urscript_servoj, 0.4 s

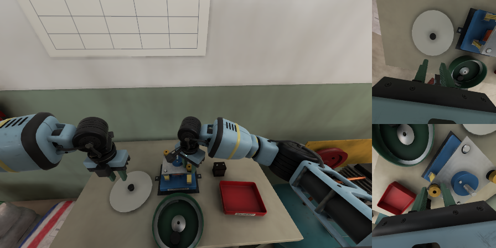R joints 81 16 -76 96 -109 100 116, 430 -32 156, 0 -1 -100, 65 76 0, 34. L joints 108 54 -102 124 -90 83 -110, 371 229 201, 0 0 -100, 0 -100 0, 30. Torso joints 504. Base. Camera 118 -4 624, 80 -4 -60, -4 -100 0
servoj([1.4122, 0.2874, -1.3287, 1.6766, -1.8963, 1.7439, 2.0304]) # right
rq_move(176) # right
servoj([1.8819, 0.9401, -1.7745, 2.1585, -1.5734, 1.4435, -1.9280]) # left
rq_move(186) # left
set_torso([0.504])
set_base([0.000, 0.000, 0.0000])

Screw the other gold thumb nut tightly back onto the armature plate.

servoj([1.4768, 0.2978, -1.4080, 1.6719, -1.8369, 1.6799, 1.1334]) # right
set_base([0.000, 0.000, -0.0001])
